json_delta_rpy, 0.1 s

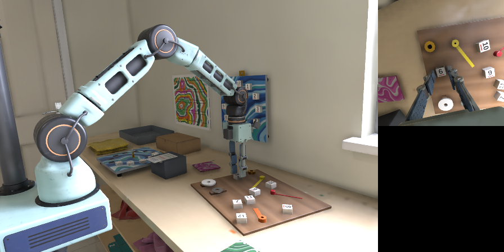R 618 9 44, 0 0 -100, -9 -100 0, 37. Base. Camera -50 -698 404, 54 82 -18, 83 -55 -7

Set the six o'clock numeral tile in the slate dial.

{"arm": {"position": {"x": 0.2, "y": 0.0, "z": -0.5}}}
